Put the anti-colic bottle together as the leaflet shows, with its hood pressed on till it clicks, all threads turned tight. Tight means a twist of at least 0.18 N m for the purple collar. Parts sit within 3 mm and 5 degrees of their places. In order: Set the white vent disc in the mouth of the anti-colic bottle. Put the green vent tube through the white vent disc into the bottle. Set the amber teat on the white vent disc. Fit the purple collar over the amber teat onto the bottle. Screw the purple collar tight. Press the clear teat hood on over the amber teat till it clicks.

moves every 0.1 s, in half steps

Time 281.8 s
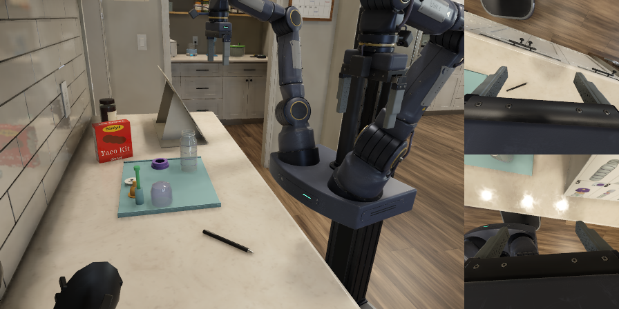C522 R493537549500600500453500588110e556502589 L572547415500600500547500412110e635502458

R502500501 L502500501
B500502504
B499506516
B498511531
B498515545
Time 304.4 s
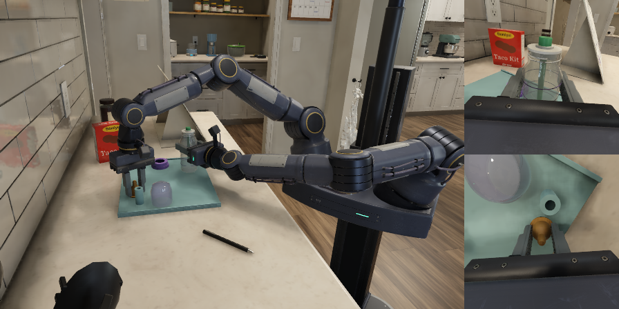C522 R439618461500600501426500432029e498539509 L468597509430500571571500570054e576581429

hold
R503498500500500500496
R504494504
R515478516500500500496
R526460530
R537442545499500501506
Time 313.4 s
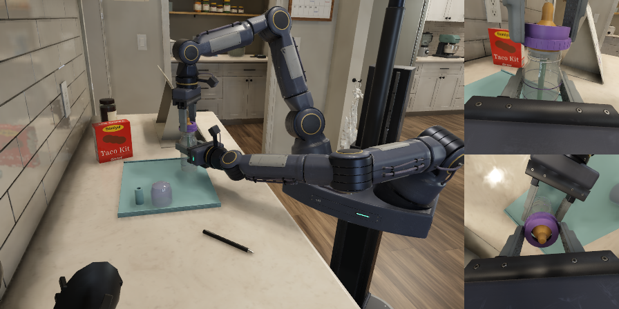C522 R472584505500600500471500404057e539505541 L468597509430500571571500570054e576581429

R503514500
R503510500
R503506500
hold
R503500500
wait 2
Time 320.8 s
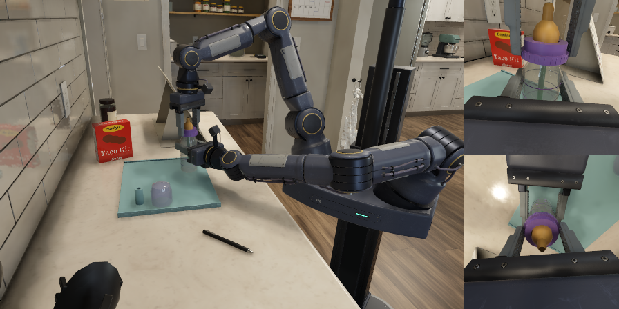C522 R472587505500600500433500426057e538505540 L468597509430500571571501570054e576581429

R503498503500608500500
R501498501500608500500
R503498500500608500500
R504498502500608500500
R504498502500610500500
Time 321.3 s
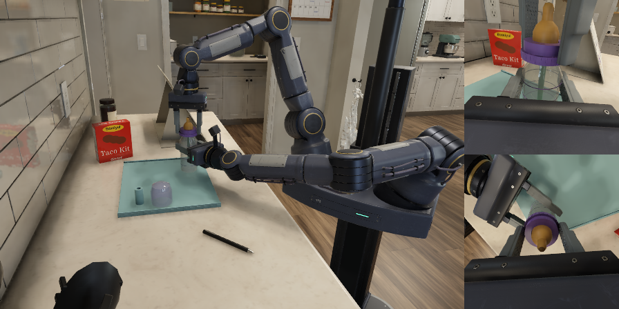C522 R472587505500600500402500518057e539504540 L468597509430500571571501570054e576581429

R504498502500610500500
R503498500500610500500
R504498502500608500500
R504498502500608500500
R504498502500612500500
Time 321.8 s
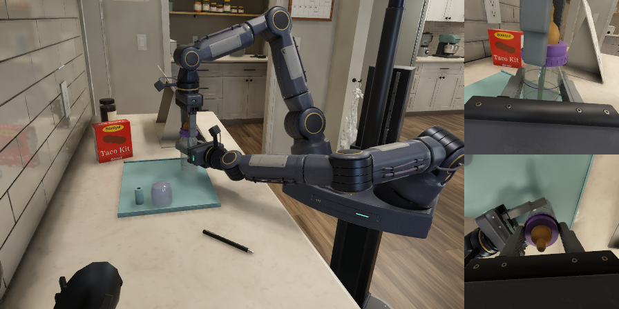C522 R472587505499600500464500593057e539504540 L468597509430500571571501570054e576582429

R504498502500608500500
R504498502500610500500
R504498502500610500500
R504498502500608500500
R504498502500610500500
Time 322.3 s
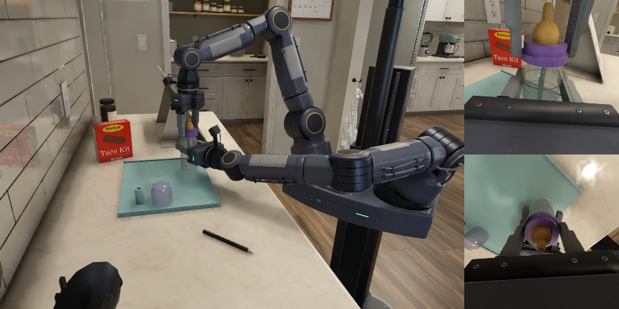C522 R472587505499600500561501579057e539504539 L468597509430500571571501570054e576582429

R503498500500610500500
R503498500499608499500
R504498502499610499500
R504498502500606500500e496502504
R504498502500584500500
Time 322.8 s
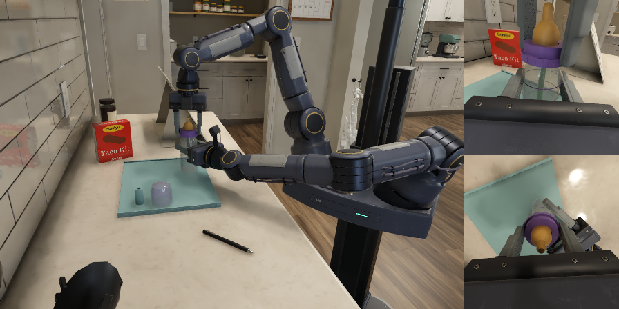C522 R472588505500600500600500493057e539504539 L468597509430500571571500570054e576581429

R504498502500556500500
R503498500500530500500
hold
hold
R503498500500502500516
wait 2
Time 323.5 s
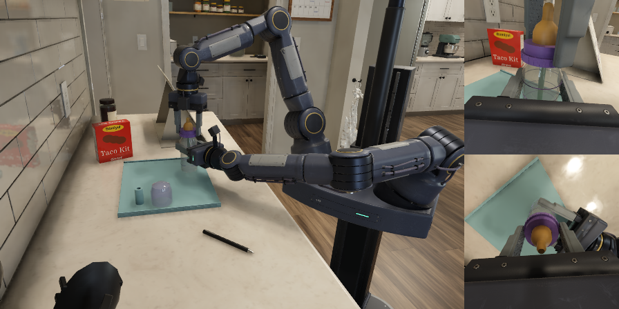C522 R472588505500600500597500475056e538504539 L468597509431500572572500569054e576581429

hold
hold
hold
R502496496500498500508
R495492469500490500500
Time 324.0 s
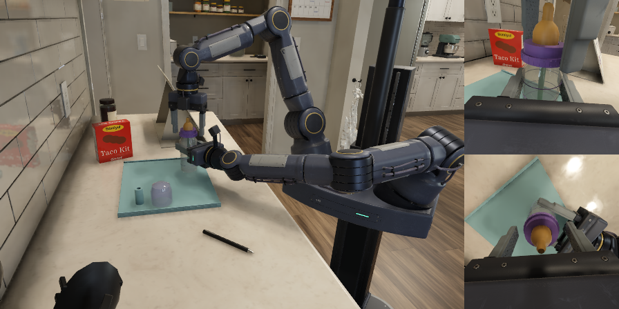C522 R472588505500600500597500475080e538504539 L468597509430500571571500570054e576581429

R488486437500478500500
R480484409500462500500
R478484392500450500500
R476488382500442500500
R475494383500440503500
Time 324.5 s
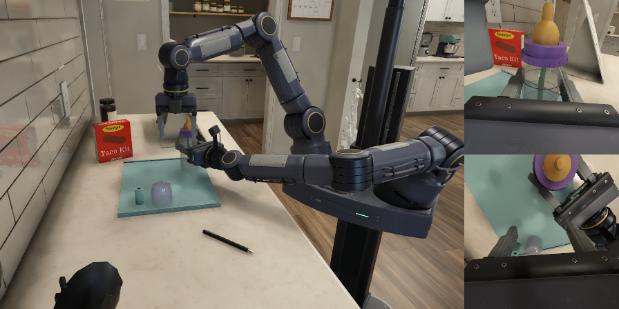C522 R466584480500600500599500512080e525510529 L468597509430500571571500570054e576581429

R475508386499438501500
R478522392500440500500e437552433
R481548410500446500500
R485568432499452501500
R494566464499468501500
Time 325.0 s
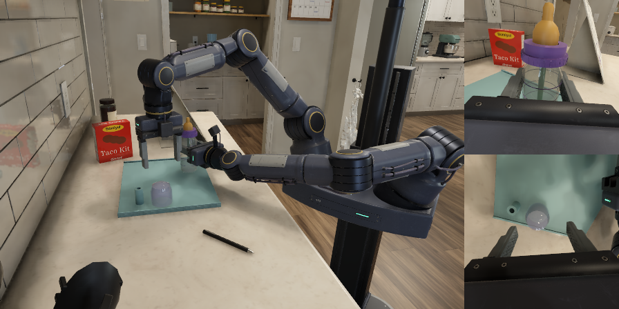C522 R460594453500600501579499561080e510522512 L468597509430500571571500570054e576581429

R500554489499480501500
R503532500499490501500
hold
hold
hold
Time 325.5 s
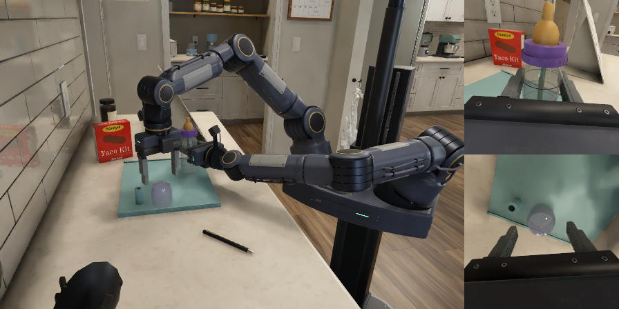C522 R459602452500600500573500568080e509525511 L468597509430500571571500570054e576581429

R501524499
R503548497
R503560497
R503554500
R504538502
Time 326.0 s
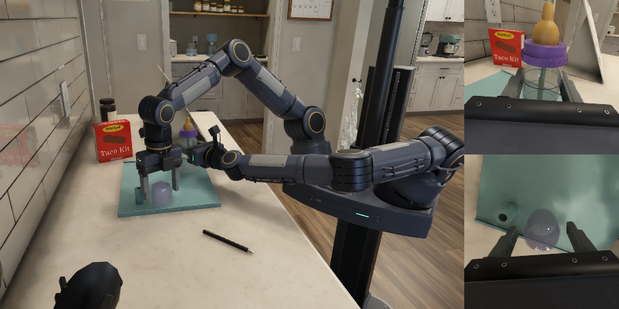C522 R460615451500600500573500568080e506528509 L468597509430500571571500570054e576581429

R501518501
R501506501
hold
hold
R503498500500500500468
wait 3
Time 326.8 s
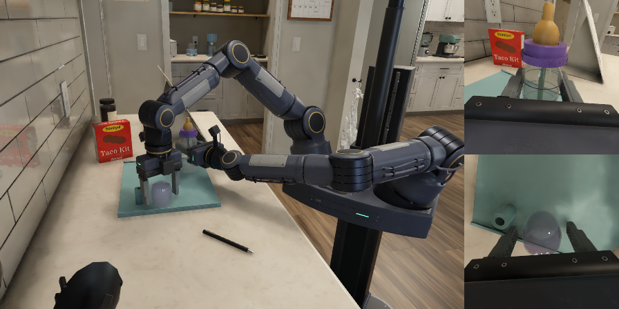C522 R459617451500600500573500568074e505529509 L468597509430500571571500570054e576581429

hold
hold
hold
hold
R504492502
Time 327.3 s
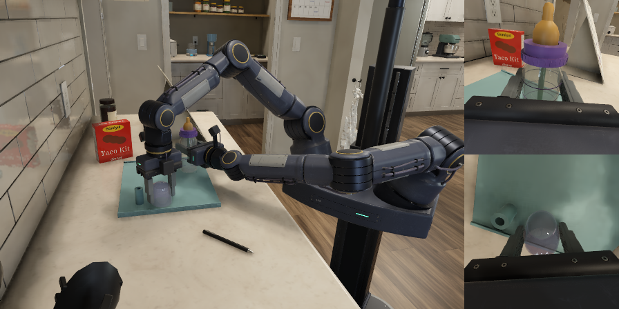C522 R459616451500600500573500568055e505529509 L468597509430500571571500570054e576581429

R504468502
R504442504500500500492
R508418517e518474522
R512408533e525468535
R514408550e531462542
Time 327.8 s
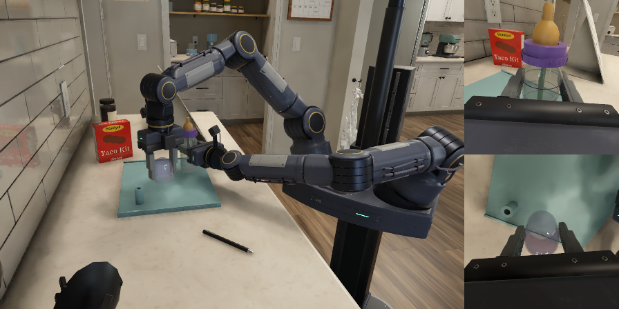C522 R461598457500600500573500568055e510523514 L468597509430500571571500570054e576581429

R518414560e536460546
R521420568e538462549
R521424574501500501504
R521432577
R522434581
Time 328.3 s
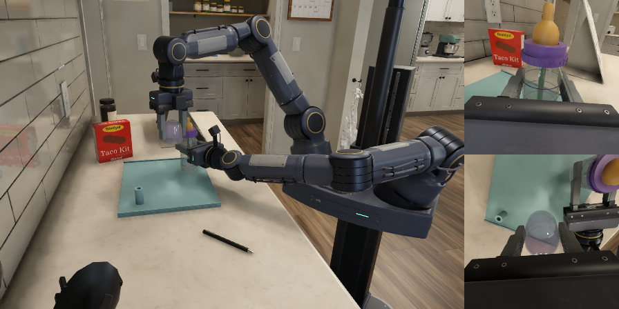C522 R465578476499600500573501568055e522512528 L468597509430500571571500570054e576581429

R525440584
R524442587
R524454590
R524472593
R521510577
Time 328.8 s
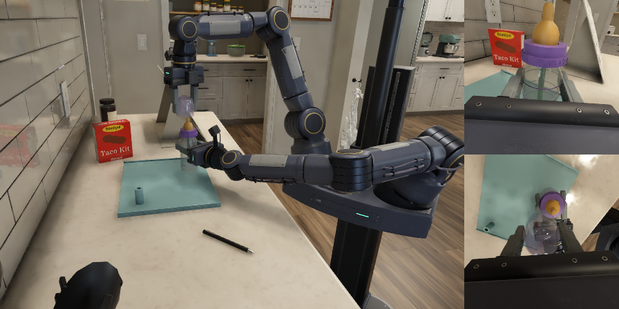C522 R471567500499600500573501568055e538505539 L468597509430500571571500570054e576581429

R515546554
R509558527
R504546510
R504524502
R504506502500500500490
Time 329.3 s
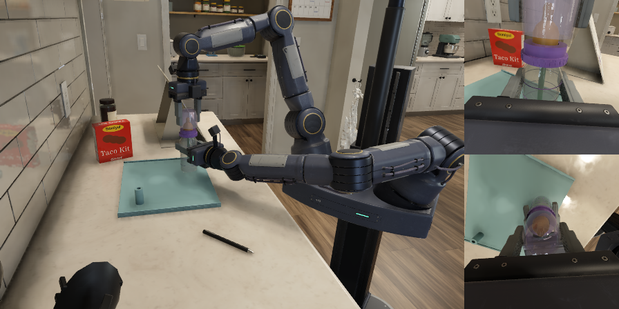C522 R472579505499600500573500568058e540504541 L468597509430500571571500570054e576581429

R503498500500500500490
R503498500
R503498500
hold
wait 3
R501504501499500499500
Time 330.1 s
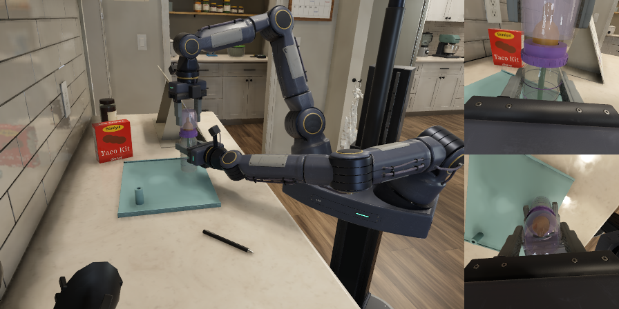C522 R472579505500600500573500568059e540504541 L468597509430500571571500570054e576581429

R501508501497500497500
R501512501
R503514500
R503516500
R503516500
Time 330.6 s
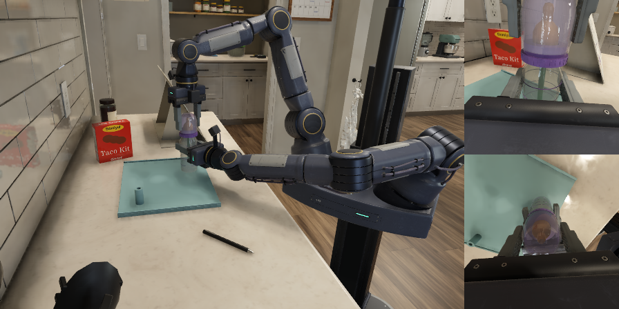C522 R472583505501600499573500568060e539504540 L468597509430500571571500570054e576581429

R503516500
R504518502
hold
hold
R501508501
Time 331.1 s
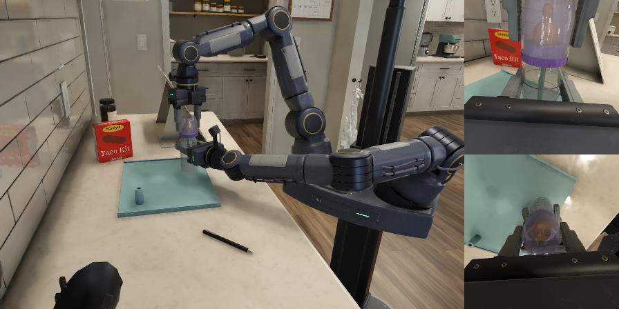C522 R472584505500600499573500568060e539504540 L468597509430500571571500570054e576581429

R503500500
R503494500
R503490500
R504488502
hold
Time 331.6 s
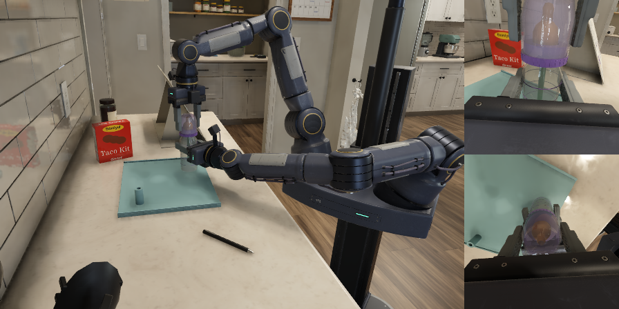C522 R472583505501600499573500568060e539504540 L468597509430500571571500570054e576581429

hold
R503494500
hold
R503498500
R503502500500500500524 L503502500500500500530
R503502500 L503502500
hold
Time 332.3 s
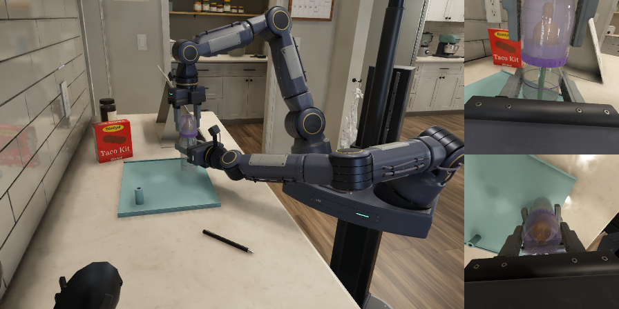C522 R471584505501600499573500568066e539504540 L468597509430500571571500570064e576581429

hold
hold
hold
R503494500
R503472500
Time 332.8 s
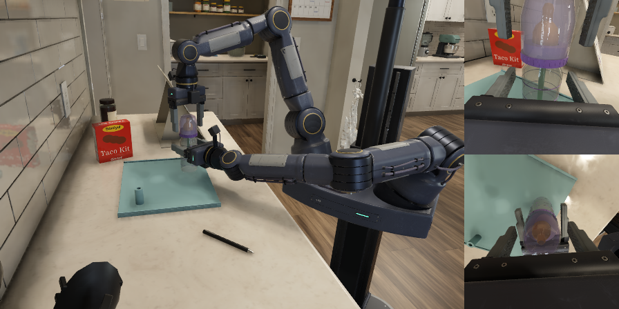C522 R472583505501600499573500568084e539504540 L468597509430500571571500570083e576581429

R504446502 L506498497
R506422500 L520496484
R510408502 L536496466
R530416505 L552494448
R548432510 L563490438
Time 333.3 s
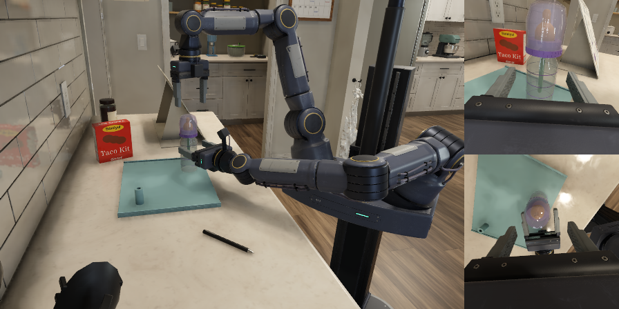C522 R475562506501600499573500568084e544503542 L476596500430500571571500570083e582582420

R552460511 L562484441
R545482510 L554484446
R528496506 L541488462
L528492477
hold
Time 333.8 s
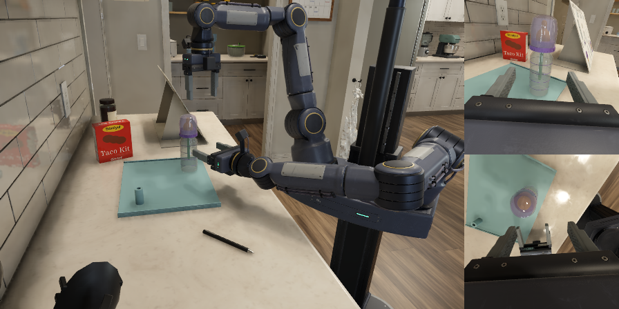C522 R483559507501600499573500568084e552502545 L487593489430500571571500570083e593579406

L506498497
hold
hold
hold
hold
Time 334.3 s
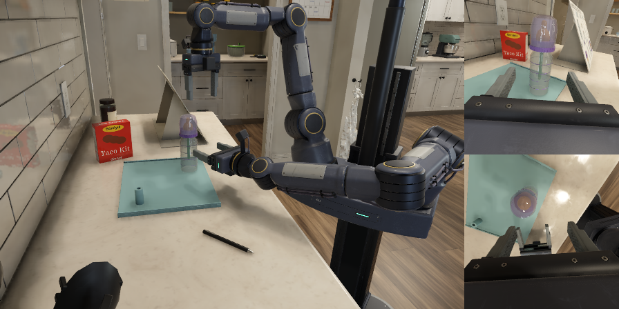C522 R483559507501600499573500568084e551502545 L487594489430500571571500570083e593579406

hold
hold
hold
hold
hold
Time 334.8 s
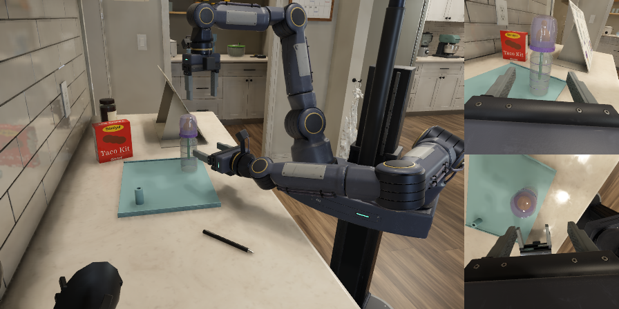C522 R483559507501600499573500568084e551502545 L487594489430500571571500570083e593579406

done
